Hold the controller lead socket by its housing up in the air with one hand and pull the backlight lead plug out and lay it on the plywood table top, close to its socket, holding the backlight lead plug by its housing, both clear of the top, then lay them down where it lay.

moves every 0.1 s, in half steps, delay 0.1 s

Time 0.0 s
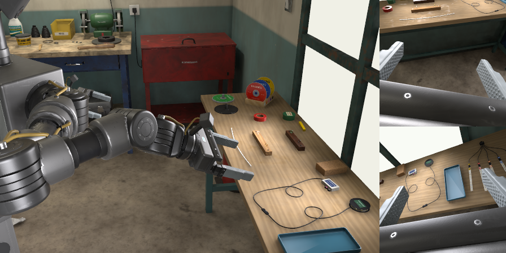C525 R533609445589540521517515403110e430578382 L420643607595529491484523404110e300653624

hold
R500504500 L500504500
R500512500e500512500 L500512500e500512500
R500524500e500524500 L500524500e501526502
R500536500e500536500 L500536500e501538502
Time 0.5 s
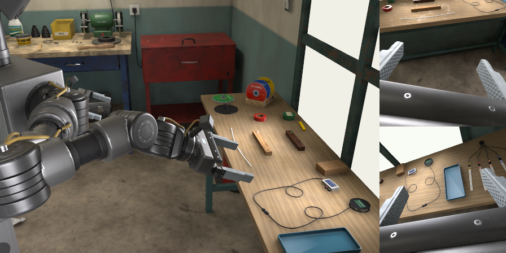C525 R533612445589540522517515403110e431581382 L420646607595529491484523404110e300656624

R500546500e500548500 L500548500e497546497
R500558500e500560497 L500558500e495554491
R500554500e500556500 L500554500e498552494
R500550500e500550500 L500548500e500548497
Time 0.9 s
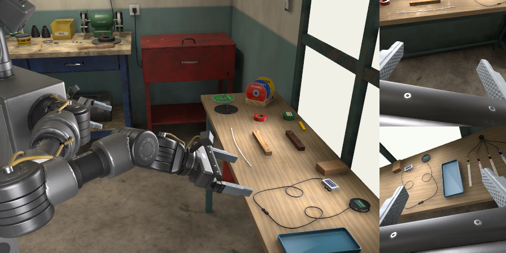C525 R533621445589540521517515403110e431589381 L420655607595529491484523404110e299663623

R500544500e500544500 L500544500e500544500
R498542501e500542500 L500542500e500542500
R500538500e500538500 L500538500e501540502
R500540500e500540500 L500540500e500540500
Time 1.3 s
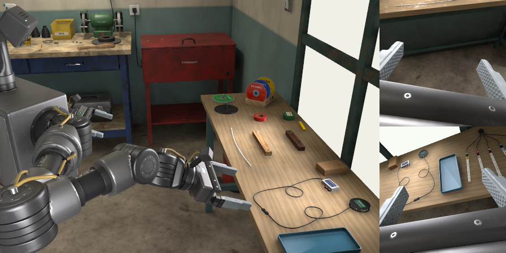C525 R533631445589540521517515403110e431600381 L420665607595529491484523404110e299675622

R500540500e500538500 L500540500e501540502
R500544500e500544500 L500544500e500544500
R500542500e500542500 L500542500e500544500
R500540500e500542500 L500542500e500542500
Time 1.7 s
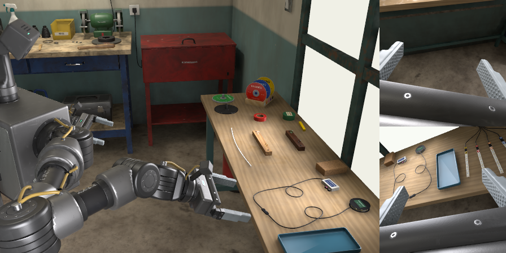C525 R533639445589540521517515403110e431607381 L420673607595529491484523404110e299681622

R500538500e500538500 L500540500e500540503
R500542500e500542500 L500542500e500542503
R500544500e498542501 L500542500e501544502
R500536500e498534501 L500534500e502538506
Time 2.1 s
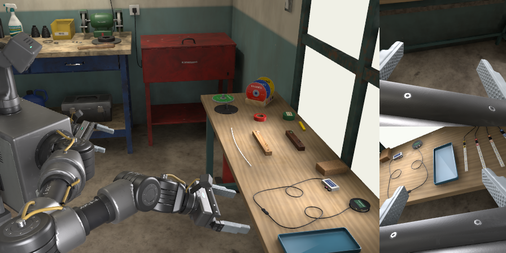C525 R533647445589540522517515403110e431615381 L420681607595529491484523404110e299690623

R499524498e498522501 L500524500e505528509
Le502514506
R500502500 L498504501
hold
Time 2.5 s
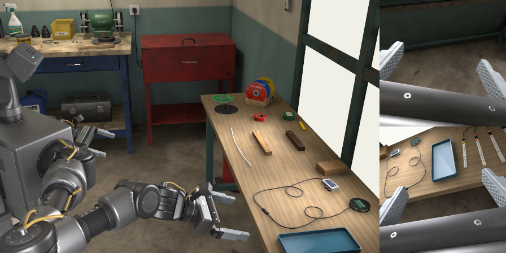C525 R533651445589540522517515403110e430620382 L420685607595529491484523404110e300696624

hold
hold
hold
R508500519505506506460 L515490487500502500460
R517502540509512514460 L532476473499502498460
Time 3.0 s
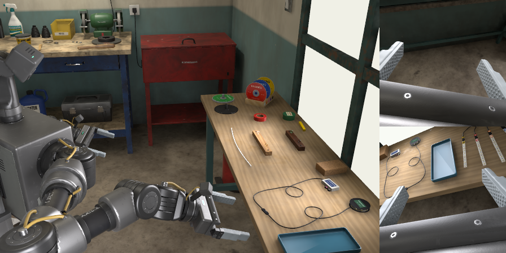C525 R533652445589540521517515403110e431620382 L420685607595529491484523404110e300695624

R527506558512518518460 L551466461499504498460
R532508564516522523460 L560460453499506498460
R528510562517524524460 L569454446499508496460
R525512559519524526460 L575452441499508496460
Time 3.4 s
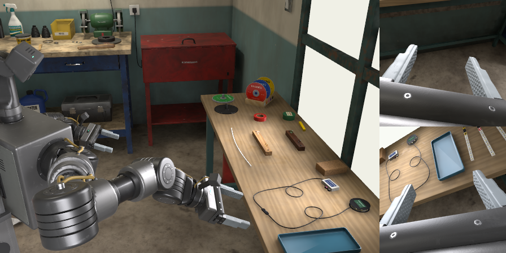C525 R538652455586549515503524403079e450599390 L429679600595528488482523404066e314695627

R524512555520524525461 L579454438499510496500
R525512549520524525500 L577452437498510494500
R522512549519526526500 L578454434498510494500
R521512548517526524500 L579456435498510494500
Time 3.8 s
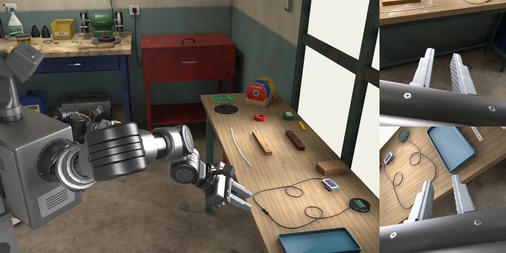C525 R543654466578562509482536408026e469581409 L445669588595525482476523406026e339693628

R521514548517524524500 L582458436498512494500
R521516548519524526500 L582460436498512494500
R521516545519524526500 L580460434498510494500
R522516546519524526500 L582464436499510493500
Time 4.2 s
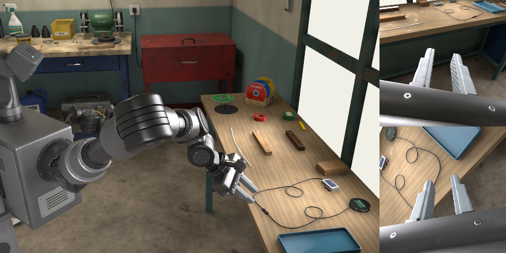C525 R548658477565576504456541420026e482574428 L464660573594520473469522408026e365689620

R521518548520522525500 L582466436499510493500
R521522548520524525500 L582470436498510494500
R521526548519524526500 L583474434499508496500
R522530546517524524500 L580480437499508496500
